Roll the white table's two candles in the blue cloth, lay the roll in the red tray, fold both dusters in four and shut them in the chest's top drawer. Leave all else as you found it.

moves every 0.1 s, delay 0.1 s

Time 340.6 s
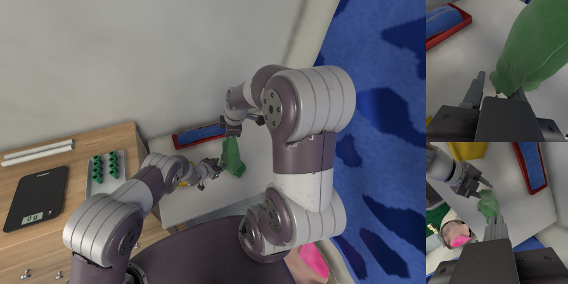C552 R515635362496597524497476597002e528539293 L510694365554559560574500433044e467599300 E480552

L503501504500498500500
L503501504
L503501504501498500500
L502501502
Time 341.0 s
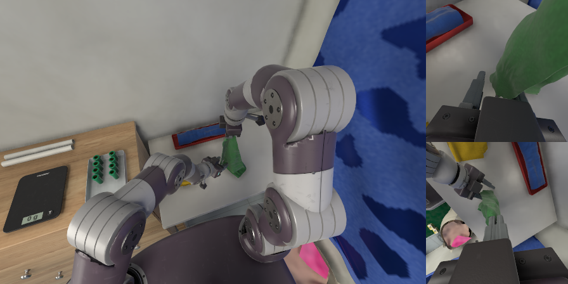C552 R515635362496597524497476597002e528539293 L512694367553559561576500435044e468600301 E480552

hold
hold
L499500499
hold
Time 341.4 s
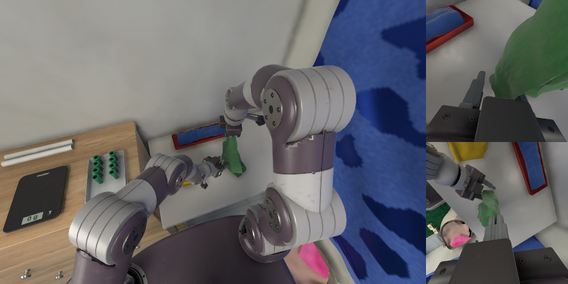C552 R515635362496597524497476597002e528539293 L512694368552558562576500435044e469600300 E480552

hold
hold
hold
L499500500500500500491
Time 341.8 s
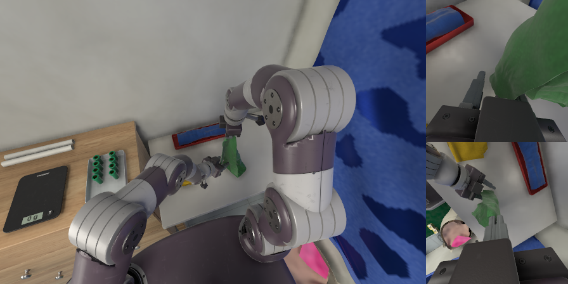C552 R515635362496597524497476597002e528539293 L512694368552558562576500435044e469600300 E480552

L499500500500500500482
hold
L498501500500500500491
hold
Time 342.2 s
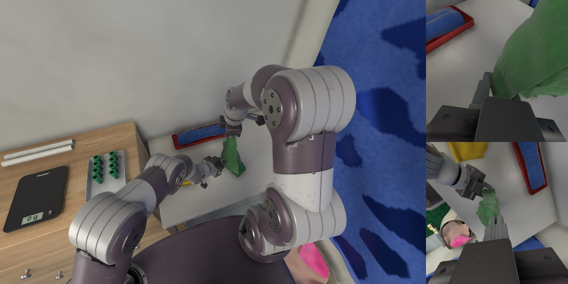C552 R515635362496597524497476597002e528539293 L512694368552559562576500435017e469600301 E480552

hold
hold
hold
hold
hold
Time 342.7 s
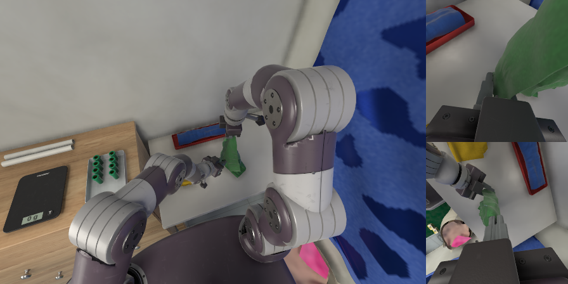C552 R515635362496597524497476597002e528539293 L512694368552559562576500435017e468600301 E480552

hold
hold
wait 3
L499500499500500500491
hold
